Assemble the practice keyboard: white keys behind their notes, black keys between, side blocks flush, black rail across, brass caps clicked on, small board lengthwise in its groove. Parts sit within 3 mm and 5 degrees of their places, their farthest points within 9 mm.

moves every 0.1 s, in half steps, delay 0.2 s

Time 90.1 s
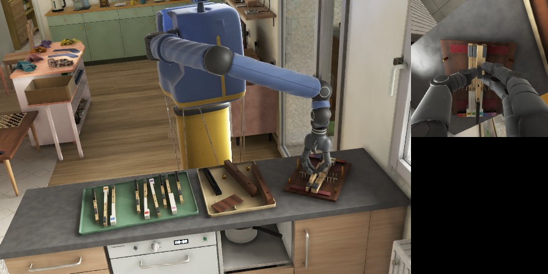C527 R599754657494600503413493549004t500486676i515513677m485513678e504627668

hold
hold
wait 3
R499504504498500502500
R501510504496502503500
R501512506493502505500
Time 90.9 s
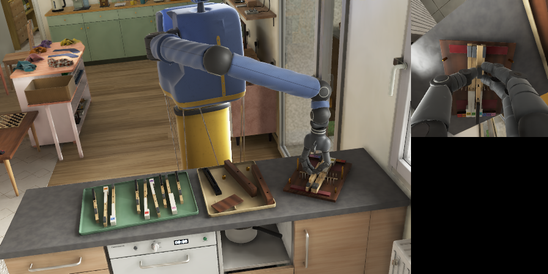C527 R599754657494600503413493549004t500486676i515513677m485513678e503627668

R501510504
R501512504498500502500
R500512502
hold
hold
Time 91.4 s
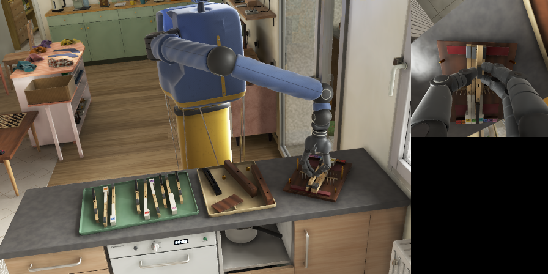C527 R599758658491600499414492550004t500486676i515513677m485513678e507628670

hold
R500498502
R500500502
R500508502500500502500
R500514502499500504500
R501518504499498504500
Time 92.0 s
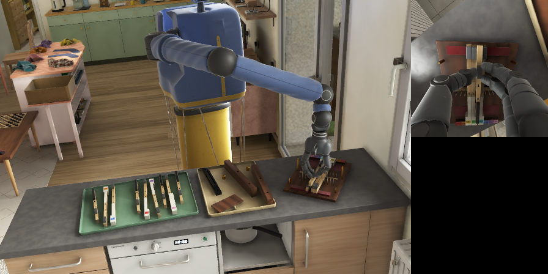C527 R599759657491600499414492550004t500486676i515513677m485513678e507629670

R501514504499498504500
R500508502
hold
hold
hold
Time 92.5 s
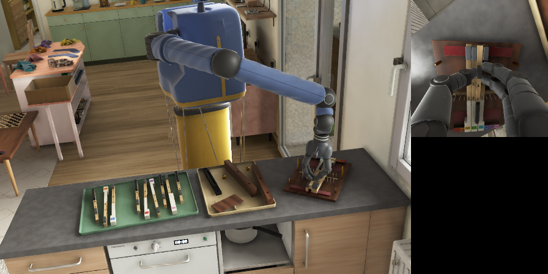C527 R599763658488599499414490549004t500486676i515513677m485513678e511632672

Rt500514494i500489495m500489495
Rt500501500i500499500m500499500
Rt500498500i500501500m500501500
Rt500497500i500502500m500502500
Ri500502499m500502499
hold
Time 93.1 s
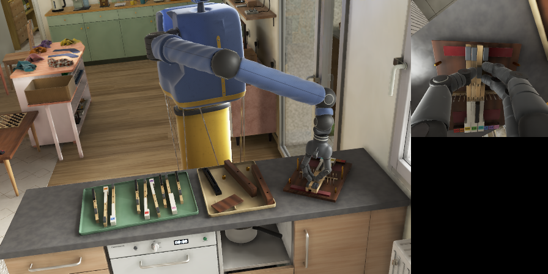C527 R599763657488599499414490549009t500483676i515514678m485515678e511632672

Ri500501500
Rt500499500i500502501m500502501
hold
Rt500498500
Ri500501500m500501500
Ri500501500
hold
R499490504
R499478504
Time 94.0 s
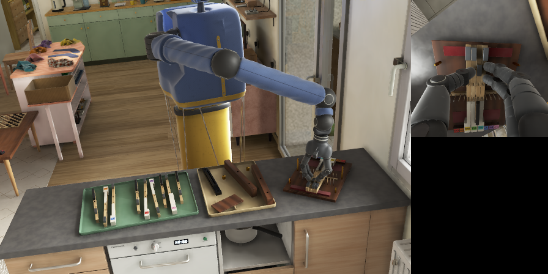C527 R599763657488599499414490549015t500480676i515518678m485518678e511632672

R498460502
R494442501
R470436496500498500500t500498500i500502500m500502500
R435450491500494500500
R403468485500492498500
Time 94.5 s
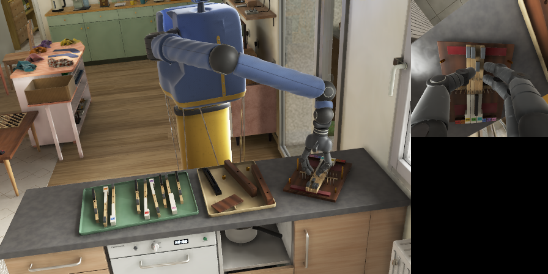C527 R598754657488599499414490549015t500480676i515518678m485518678e509627672

R383486482502490498500
R374496479502488498500e389476453
R373500481502488500500
R377500483502490500500
R377500483502490500500
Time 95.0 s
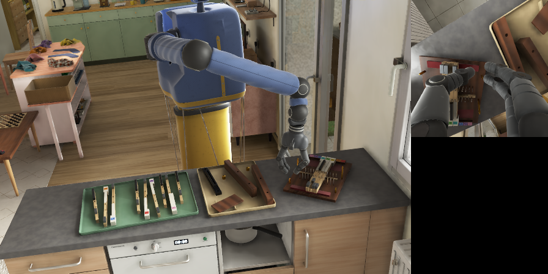C527 R574749653489599498410491542019t500478676i515520678m485520678e484617660

R375500481500490500500
R377502481502488500500e386488481
R377502481502488500500e387486487
R379500482502490500500e388490491
R378500479500490500500e383490496
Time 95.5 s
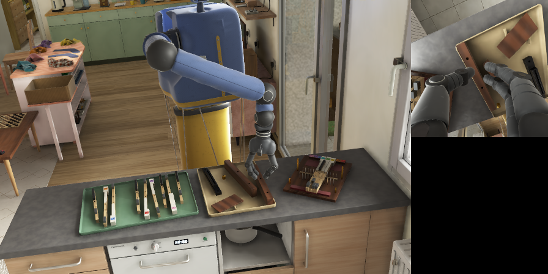C527 R536750647491600497405492531019t500478676i515520678m485520678e452612652

R375500481502488500500e381488502
R377500481502488500500e384492507
R378498479500490500500e381492512
R379500482500490500500e387498517
R375500481502488500500e384498523
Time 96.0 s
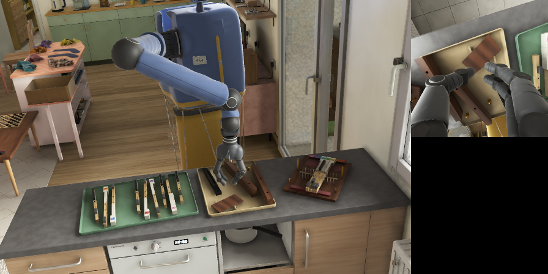C527 R503750641493600497403493521019t500478676i515520678m485520678e420608652

R378498480502488500500e385498527
R379500482500490500500e389500531
R375502481500490500500e392502536
R375500481500488500500e396504540
R376500479502488500500e395506544
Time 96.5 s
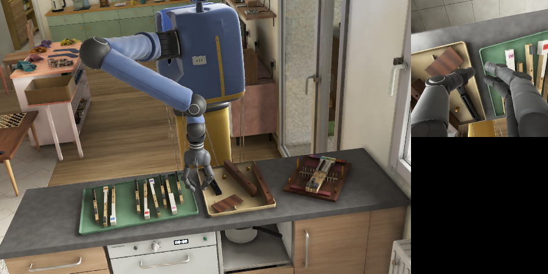C527 R469751635494600497401494511019t500478676i515520678m485520678e389607659

R380500480502490500500e401508547
R378498479500490500500e404508552
R379500482500490500500e410510552
R379498482500488500500e416512553
R377500481500488502500e420516554
